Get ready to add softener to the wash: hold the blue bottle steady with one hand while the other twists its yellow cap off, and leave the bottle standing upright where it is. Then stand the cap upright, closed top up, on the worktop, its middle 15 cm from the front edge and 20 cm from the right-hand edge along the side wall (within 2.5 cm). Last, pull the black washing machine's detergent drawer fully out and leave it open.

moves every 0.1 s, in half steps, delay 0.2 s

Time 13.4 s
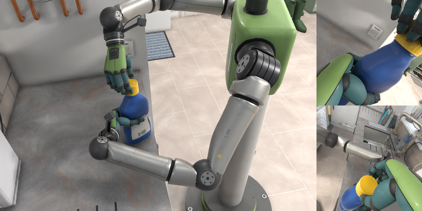C542 R468644439526596495486498401041t515519624i522576625m504576626r488568622l473570609e498614536 L468680439576534555559500419054t515489624i520420625m504420625r487420621l472422609e525683373

R501504501503502500500i501501500m500501500r500501500l500501500
R503504503503520500500t500499500i500502500m500502500r500502500l500502500
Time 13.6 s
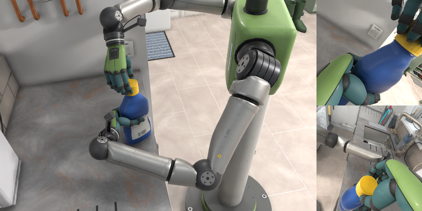C542 R468644439526596495486499401042t515518624i521576626m503576626r488568622l473570609e498613536 L468680439576534555559500419054t515489624i520419625m504420625r487420621l472422609e525683373

R503502503503542500500t500499500i500502500m500502500r500503500l500503500
R501500504501562501500t501497500i500504500m500503500r500505500l500505500
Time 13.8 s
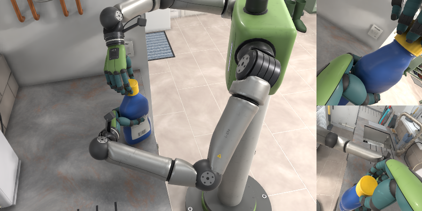C542 R468644439526596495484499401045t515517624i522577626m503577626r488568622l473570609e498612537 L468680439576534555559500419054t515489624i520419625m504420625r487420621l472422609e525683373

R499500504500576503500t500491499i499510499m500508499r500513500l501511500e527414538
R501498504499582501500t500488500i499512500m500512499r500514500l500517500e540392516
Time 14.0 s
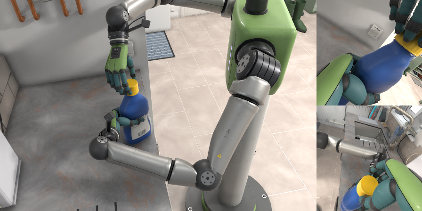C542 R469645439525596491465500406047t515516624i522579626m503579626r488570622l473572609e499609540 L468680439576534555559500419054t515489624i520419625m504420625r487420621l472422609e525683373

R503498503499580501500t500492500i499507500m501507499r500514500e548386491
R503500503499578501500i500501500e546404470
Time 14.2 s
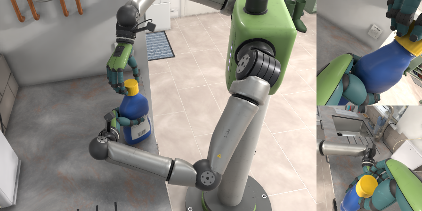C542 R468645439520597485439500421058t515511624i522585625m503584626r488579622l473581610e501600545 L468680439576534555559500419054t515489624i520420625m504420625r487420621l472422609e525683373

R501500501499578501500i500498500e526448464
R501500499497578500500e504492465
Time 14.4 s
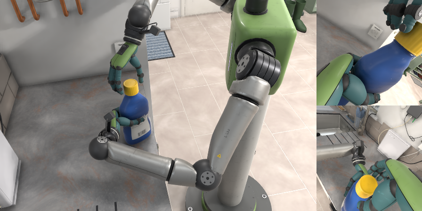C542 R469645439515597479418500443069t515505624i521590626m504589625r488587622l473589609e506588544 L468680439576534555559500419054t515489624i520420625m504420625r487420621l472422609e525683373

R503498497497584500500e485524455
R503498497499590501500e475546442
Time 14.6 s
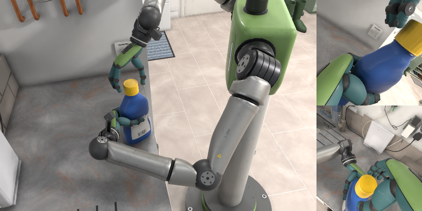C542 R469645440508597476405500469068t515505624i521589625m504589625r488589622l473589609e510582541 L468680439576534555559500419054t515489624i520420625m504420625r487420621l472422609e525683373

R503498497499578501500e477550441
R504500499499558499500e481544451
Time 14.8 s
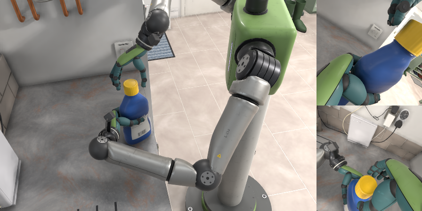C542 R469645439500597474400500500068t515505624i521588626m504589625r488589622l473589609e508584536 L468680439576534555559500419054t515489624i520419625m504420625r487420621l472421609e525683373

R503500500499532499500e490528470
R500502500501512499500e496512487
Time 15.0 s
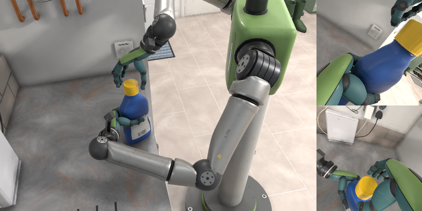C542 R469645439492596475404499527068t515505624i521588626m504589625r488589622l473589609e506589530 L468680439576534555558500419054t515489624i520419625m504420625r487420621l472421609e525683373

hold
hold
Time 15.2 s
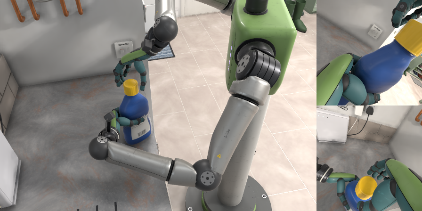C542 R469645439490596475407500536068t515505624i521588626m504589625r488589622l473589609e505592527 L468680439576534555558500419054t515489624i520420625m504420625r487420621l472421609e525683373

R500500500500500500500t500503500i500498500m500498500r500499500l499500500
R500502500t500506500i500496500m500495500r500496500l500497500
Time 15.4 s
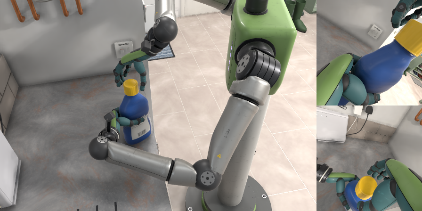C542 R469645439491597476407500536068t515505624i521588626m504589625r488589622l473589609e505593526 L468680439576534555558500419054t515489624i520419625m504420625r487420621l472421609e525683373

R501502499t500506500i500496500l500498500
R501500499t500505500i500496500m500495500r500496500l500500499
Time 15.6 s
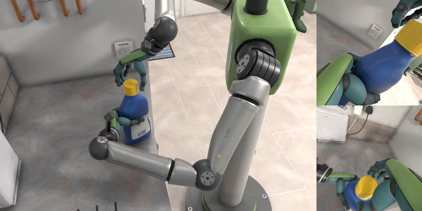C542 R469645439491597476407500536065t515507624i521587626m504588625r488589622l473587610e505593526 L468680439576534555558500419054t515489624i520419625m504420625r487420621l472421609e525683373

Rt500505500i500495500m500495500r500495500
Rt500504500i500495500m500495500l499503498
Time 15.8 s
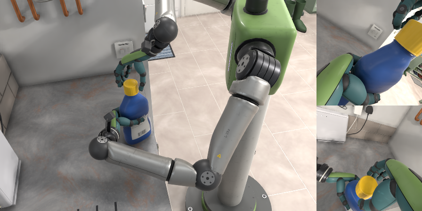C542 R469645439491597476407500536059t515510624i521585626m504585625r488586622l473583611e505593526 L468680439576534555558500419054t515489624i520420625m504420625r487420621l472421609e525683373

Rt500504500i500495500m500495500r500495500l499508498
Rt500504500i500495500m500495500r500495500
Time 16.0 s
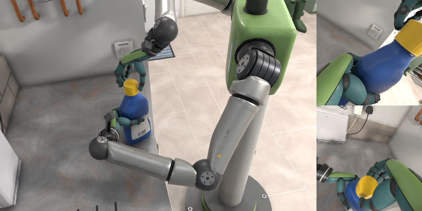C542 R469645439491597476407500536052t515513624i521581626m504581625r488582622l474583611e505593526 L468680439576534555558500419054t515489624i520420625m504420625r487420621l472421609e525683373

Ri500495500m499496500r500495500
R500498500500498500500t500499500i500499500m499500500r500494500
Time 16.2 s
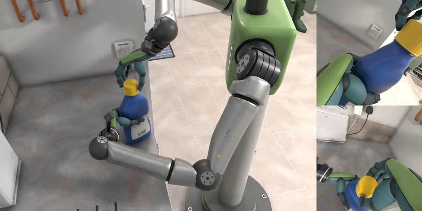C542 R469645439491597476407500536047t515515624i521578626m505578625r488580622l473587610e505593526 L468680439576534555558500419054t515489624i520420625m504420625r487420621l472421609e525683373

R500498500500486500500t500514498i500493499m500497500r500495500
R499500501500470500500t502530493i499485497m501493499l500499500
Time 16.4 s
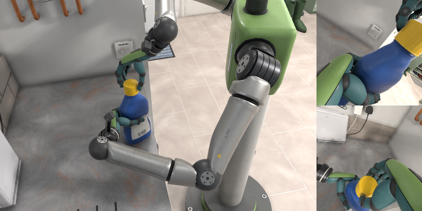C542 R469645439491597476407500536045t515516624i521577626m504576625r488576622l473590609e505593526 L468680439576534555558500419054t515489624i520420625m504420625r487420621l472421609e525683373

R497500500500448500500t503540487i499478494m501489497l500498501
R497500500501430499500t503537487l500498501
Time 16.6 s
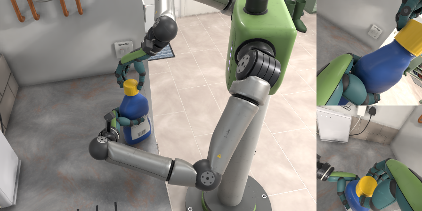C542 R469645439493597475404500529043t516518624i521576626m504576625r488573622l473590609e504593527 L468680439576534555559500419054t515489624i520419625m504420625r487420621l472421609e525683373

R496500501501422499500t503538486i499475493m500486496r500497500l500498501e487536568
R497500500500418500500l500499500e488542561
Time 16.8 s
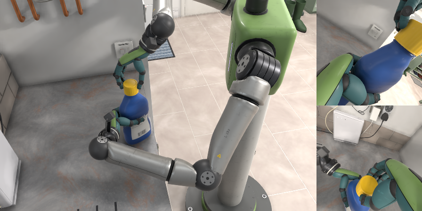C542 R469645439498597474400500507041t516520624i521576625m504576625r488572622l472589609e503595533 L468680439576534555559500419054t515489624i520419625m504420625r487420621l472421609e525683373

R496500499500418500500
R496502499500420497500t502538486i500475494
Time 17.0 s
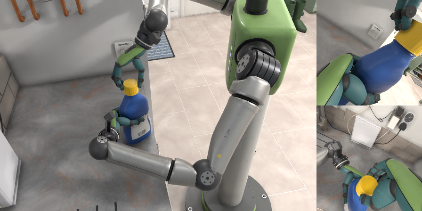C542 R469645439506597475403500477041t516520624i520576625m503576625r488571622l473587610e502598540 L468680439576534555559500419054t515489624i520419625m504420625r487420621l472421609e525683373

R496502499500420497500l500499500
R497502497501420499500
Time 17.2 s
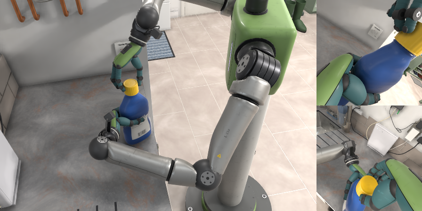C542 R469644439513597478414500449041t516520624i520576625m503576625r488569622l473587609e500604545 L468680439576534555559500419054t515489624i520419625m504420625r487420621l472421609e525683373

R499502496501420499500e490548470
R500504497501420499500e494516458
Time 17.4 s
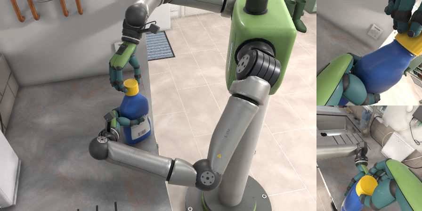C542 R469644439518597482428500431041t516520624i521576625m503576625r488569622l472587609e499611546 L468680439576534555559500419054t515489624i520420625m504420625r487420621l472422609e525683373

R500504497500434497500e499492458
R501500499501454499500e502482463
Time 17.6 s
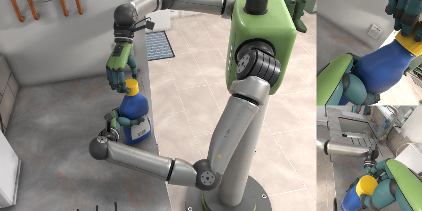C542 R468644439523597490458500409041t516520624i521576625m503576625r488569622l473586610e497616543 L468680439576534555559500419054t515489624i520420625m504420625r487420621l472421609e525683373

R501492499500476500500e503478477
R501480499e506472489
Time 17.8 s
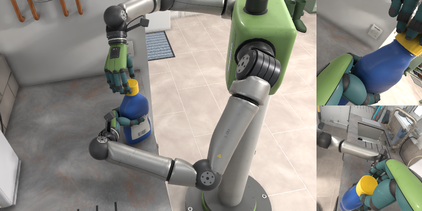C542 R468644439526597494479500402041t516520624i521576625m503576625r488569622l473586610e497615538 L468680439576534555558500419054t515489624i520420625m504420625r487420621l472421609e525683373

R500464500500498500500e507464493
R500456500e508464491
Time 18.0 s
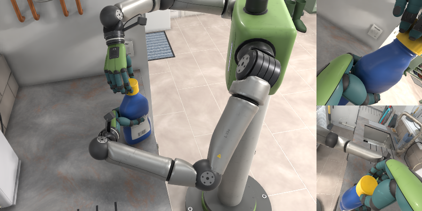C542 R469643439526597496486500401041t515520624i521576625m503576625r488569622l473586610e498613536 L468680439576534555558500419054t515489624i520420625m504420625r487420621l472422609e525683373

R500462500e507472493
R499472501e506476494
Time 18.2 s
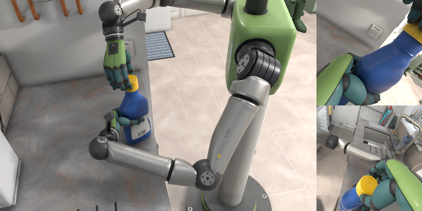C542 R469640439526597496487499401041t515520624i521576626m503576625r488569622l473586610e499609535 L468680439576534555558500419054t515489624i520420625m504420625r487420621l472421609e525683373

R500484500
hold
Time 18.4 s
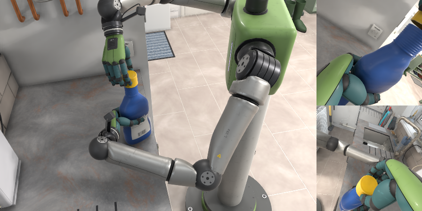C542 R469634439526597496487500401041t515520624i521576626m503576625r488569622l473586610e499606534 L468680439576534555559500419054t515489624i520419625m504420625r487420621l472421609e525683373

hold
hold
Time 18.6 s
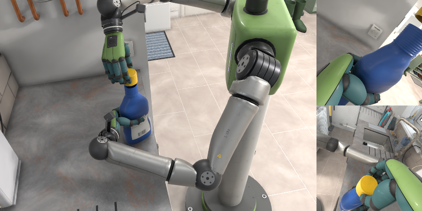C542 R469633439526597496487500401041t515520624i521576626m503576625r488569622l473586610e500604534 L468680439576534555558500419054t515489624i520419625m504420625r487420621l472421609e525683373

R492502514500514500500 Lt500477497i500512499m500506499r500503500l500502500
R485502530500528500500 L499500499t500501500i500501500m500501500r500501500l500501500
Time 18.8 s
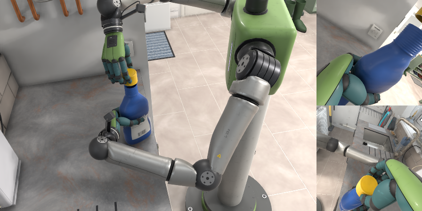C542 R469633439526597496487500401041t515520624i521576626m503576625r488569622l473586610e500604534 L468680439576534555558500419054t515489624i520419625m504420625r487420621l472421609e525683373

R475502548500542500500 Li500499500m500499500r500499500l500499500
R471502558500552500500 L497500497t500501500i500498500m500498500r500498500l500498500
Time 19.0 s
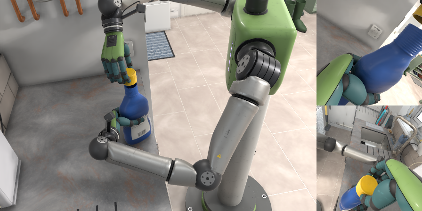C542 R467633441525597495480500402041t515520624i521576626m503576625r488569622l473586610e500604536 L468680439576534555559500419055t515490624i520419626m504420625r487420621l472421609e525683373

R468504564499556501500e526458576 L490498493t500501500i500498500m500498500r500497500l500497500
R466508567499558501500 L480496486t500501500i500498500m500497500r500497500l500497500
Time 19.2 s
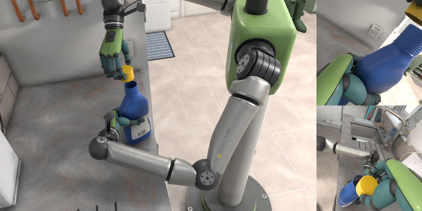C542 R464634446524597491463500407041t515520624i521576626m503576625r488569622l473586610e501602543 L468680439576534555558500419059t515492624i520418626m504419625r487419621l472421609e525683373

R467518566499558501500 L467494476t500507499i500492500m500492500r500492500l500489500
R467530568500558500500 L453494468t500510499i500488500m500487500r500487500l500489499
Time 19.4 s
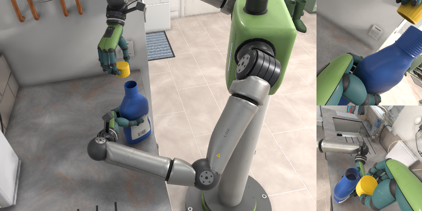C542 R461634453521597485444500417041t515520624i521576626m503576625r488569622l473586610e503597552 L467680438576534555559500419061t515493624i520416626m504417625r487418621l472419609e524683373

R467548568500556500500e532460534 L441492460t500512500i500484500m500484500r500486500l500489497
R466568567500556500500e527462521 L433490454t500513500i501486499m500484500r500484500l501491496
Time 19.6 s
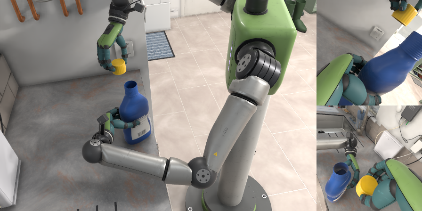C542 R457637460518597481427500432041t515520624i521576626m503576625r488569622l473586610e506593558 L462679434576534555559500419070t515497624i520411626m504412625r487412622l472410609e522682374

R468582564500552500500e519472510 L441492460t500510499i501492498
R471592561501548501500e508482497 L459494471t500505499r500494500l499492496
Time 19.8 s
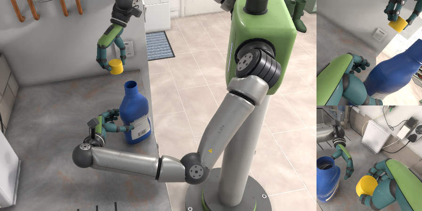C542 R453643467513597477414500449041t515520624i521576626m503576625r488569622l473586610e510589563 L456678429576534555559500419090t515505624i521399626m504401625r487402622l472406607e516679376

R473594560500546503500e496508501 L477498483
R471596558499546501500e485530504
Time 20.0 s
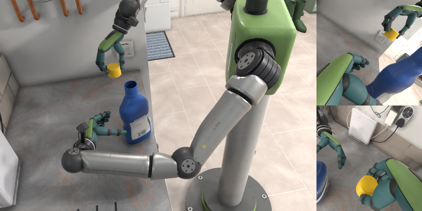C542 R449653474509596475406500466041t515520624i521576626m503576625r488569622l473586610e512586564 L450677425576534555559500419096t515512623i521395624m504394625r487394622l473400604e510675378

R470596557500544500500e477546506
R472594554500544500500e473564510
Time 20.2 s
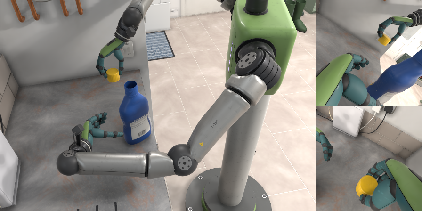C542 R446664481504597474401500483041t515520624i521576626m503576625r488569622l473586610e512586564 L448677424576534555559500419096t515512623i521394624m504394625r487393622l472396602e508672380

R472596551499544501500
R475596548499542501500
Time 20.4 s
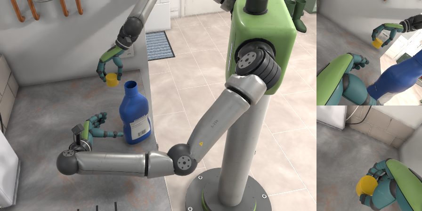C542 R442674487500597474400500500041t515520624i521576626m503576625r488569622l473586610e509591565 L448677424576534555559500419096t515512623i521394624m504394625r487393622l472396602e507672380

R483590531500532500500
R490578516501520501500e482568499
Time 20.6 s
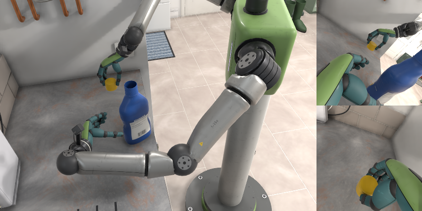C542 R439685493496596474401500517041t515520624i521576626m503576625r488569622l473586610e506599566 L448677424576534555559500419096t515512623i521394624m504394625r487393622l472396602e508672380

R496562507501512501500e486560500
R499548504500508500500
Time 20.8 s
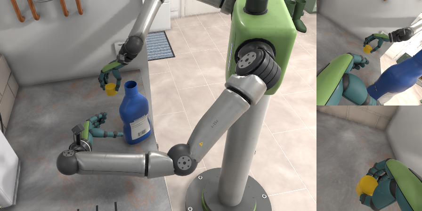C542 R437694496493597475404501527041t515520624i521576626m503576625r488569622l473586610e504606565 L448677424576534555559500419096t515512623i521394624m504394625r487393622l472396602e508672380

R500528500
R501516499500502500500e497522503
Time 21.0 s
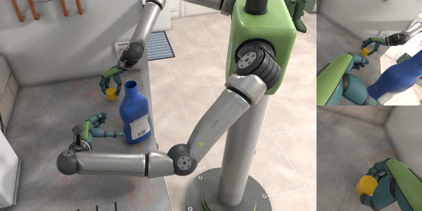C542 R437701496492597475405500531041t515520624i521576626m503576625r488569622l473586610e502613565 L448677424576534555559500419096t515512623i521394624m504394625r487393622l472396602e508672380

hold
R500504500
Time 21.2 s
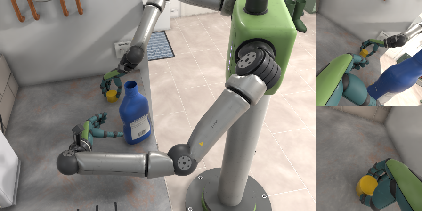C542 R437703496492597475405500532041t515520624i521576626m503576625r488569622l473586610e502616565 L448677424576534555559500419096t515512623i521394624m504394625r487393622l472396602e508672380

hold
hold
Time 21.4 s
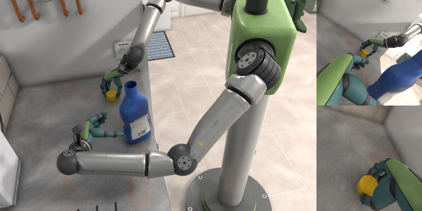C542 R437703496492597475405500532041t515520624i521576626m503576625r488569622l473586610e502617566 L448677424576534555559500419096t515512623i521394624m504394625r487393622l472396602e508672380

hold
hold
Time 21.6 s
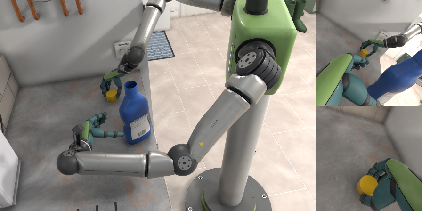C542 R437703496492597475405500532041t515520624i521576626m503576625r488569622l473586610e502618566 L448677424576534555559500419096t515512623i521394624m504394625r487393622l472396602e508672380

hold
hold
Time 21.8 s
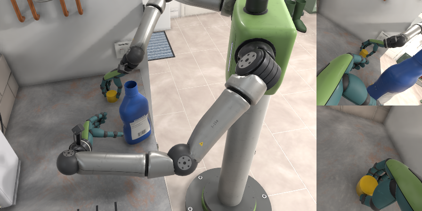C542 R437703496492597475405500532041t515520624i521576626m503576625r488569622l473586610e502618566 L448677424576534555559500419096t515512623i521394624m504394625r487393622l472396602e508672380

hold
hold
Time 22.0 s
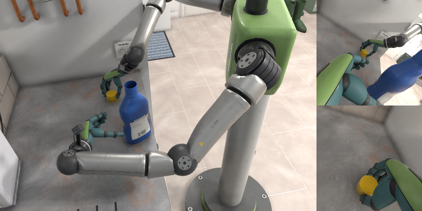C542 R437703496492597475405500532041t515520624i521576626m503576625r488569622l473586610e502618566 L448677424576534555559500419096t515512623i521394624m504394625r487393622l472396602e508672380

hold
hold
